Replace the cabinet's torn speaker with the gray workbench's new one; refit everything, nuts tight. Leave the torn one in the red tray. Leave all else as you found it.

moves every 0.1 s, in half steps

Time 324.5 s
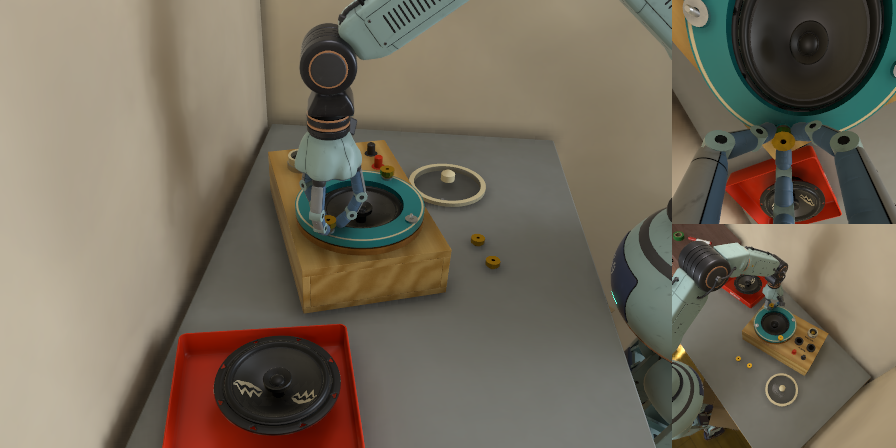C535 R502635449500600500556500417019t500482646i515509646m485508646e576530449

R498502502500614500500
R500502502500616500500
R500502502500616500500
R500502502500614500500
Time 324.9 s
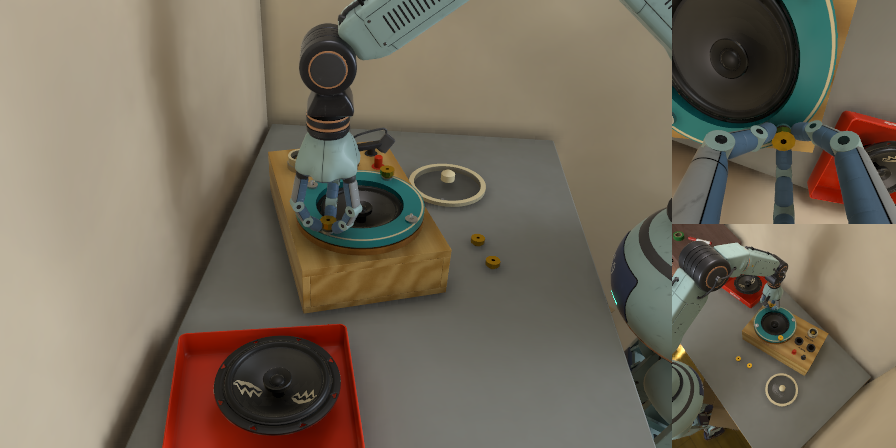C535 R501636449500600500472500404019t500483646i515509646m485509646e576530449

R500502502500614500500
R500502502500614500500
R500502502500614500500
R500502502500614500500
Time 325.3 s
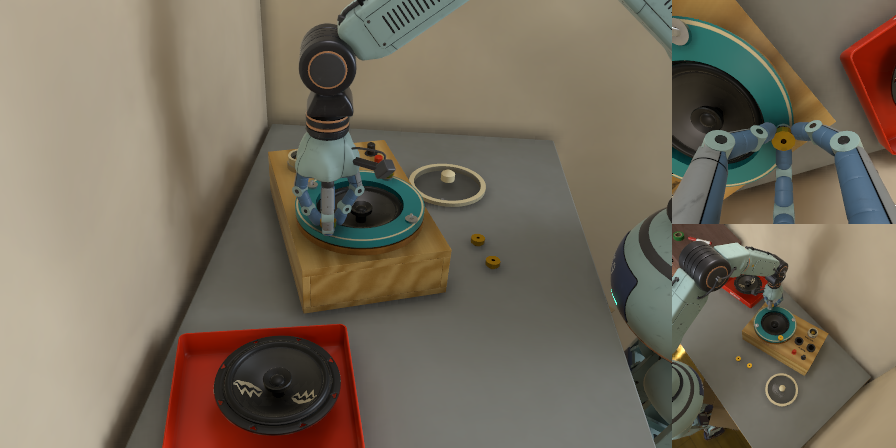C535 R501636449500600500409500459019t500482646i515508646m485508646e576530449

R500502500498614500500
R502502500498612500500
R502502500500614500500
R500502500500616500500
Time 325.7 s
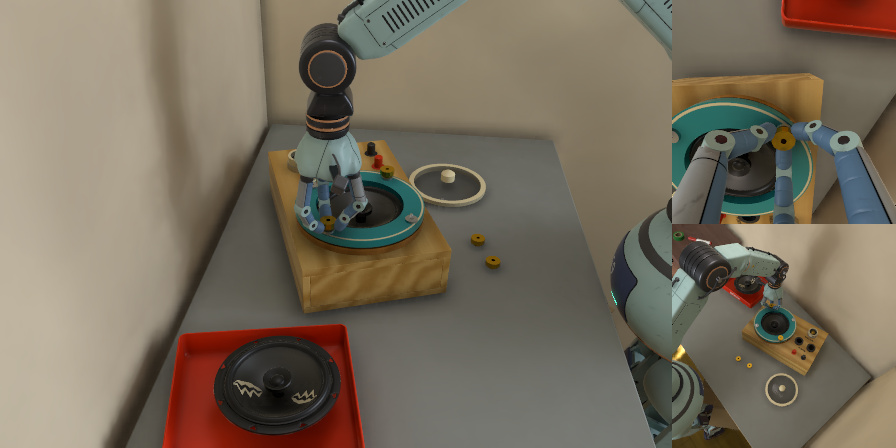C535 R501636449500600500410500544019t500482646i515508646m485508646e576530449

R500502500500614500500
R500502500500614500500
R500502500500614500500
R500502500500612500500
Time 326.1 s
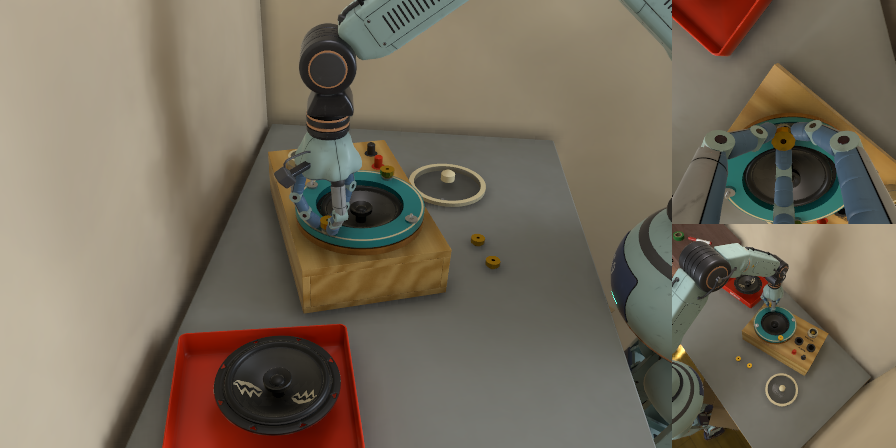C535 R501636449500600500475500597019t500482646i515508646m485508646e576530449

R500502500500614500500
R500502500500614500500
R500502498500616500500
R498502500500612500500
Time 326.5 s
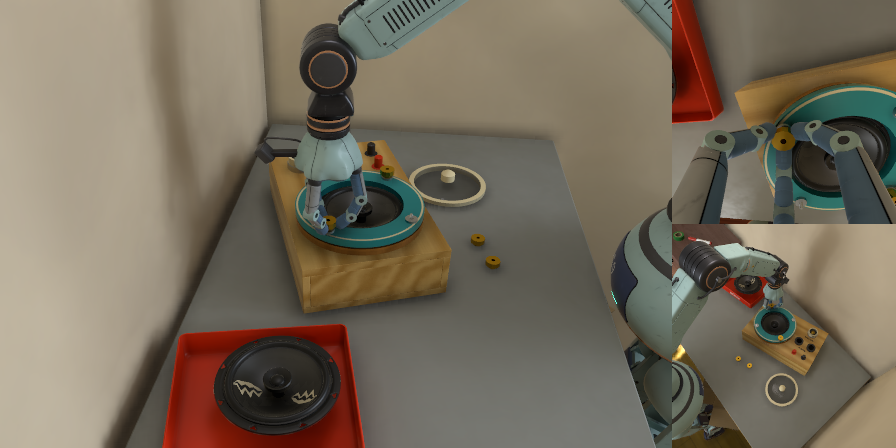C535 R502636449500600500558500581019t500482646i515508646m485508646e576530449

R498502500500614500500
R498502500500608500500
R498502500500568500500t500510496i491492495m509492495
hold
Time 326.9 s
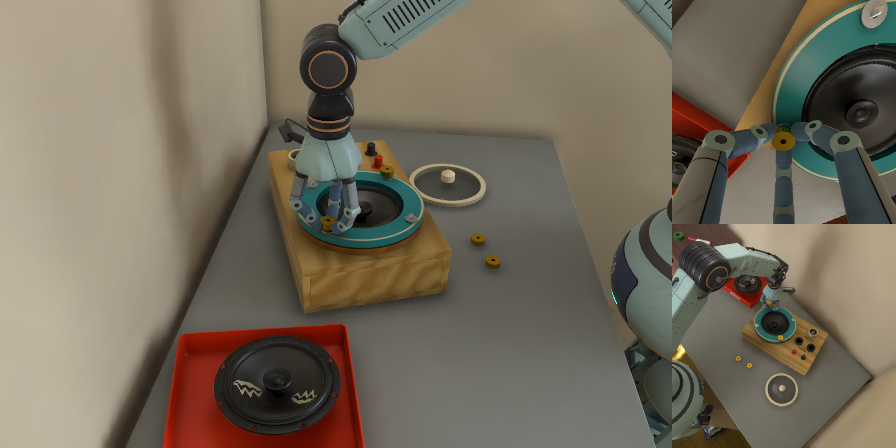C535 R502636449500600500597500523019t500482646i515508646m485508646e576530449

hold
hold
R498502500500496500500t500505498i495496498m505496498
R498502500500484500500t500500499i499500500m501500500
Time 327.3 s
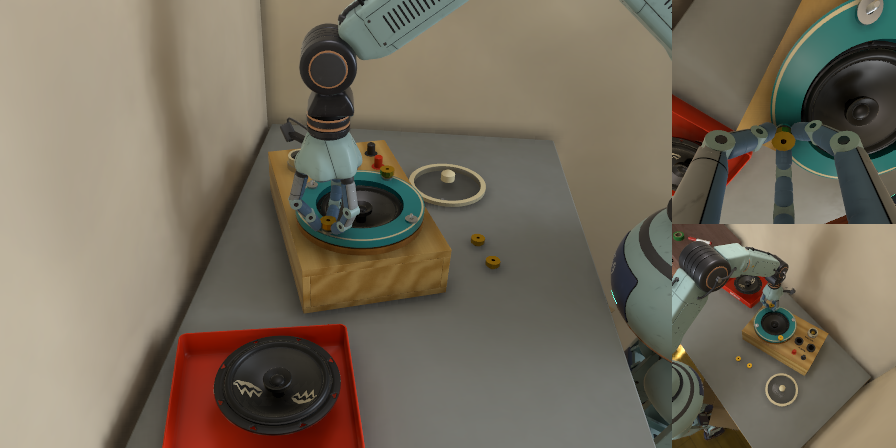C535 R502636449500600500597500524019t500482646i515509646m485509646e576530449

R498502500500442500500t500498500i502501500m498501500
R498504500500402500500t500496500i504501500m497502500
R500502500500386500500t500496500m497502499
R500500500500382500500i502501500m498501500
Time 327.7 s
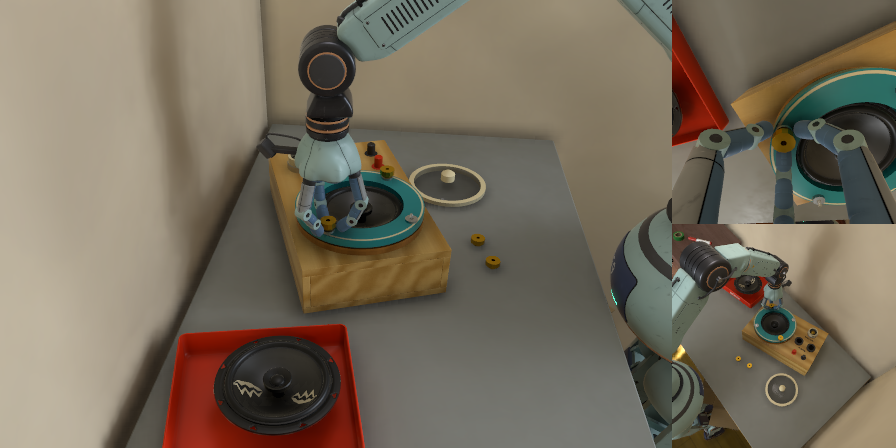C535 R501636449500600500557500582027t500478646i519510647m482510646e576530449

R500500500500382500500i502501500m498501500
R500500500500382500500i501501500
R500500500500384500500i501501500
R500500500500384500500
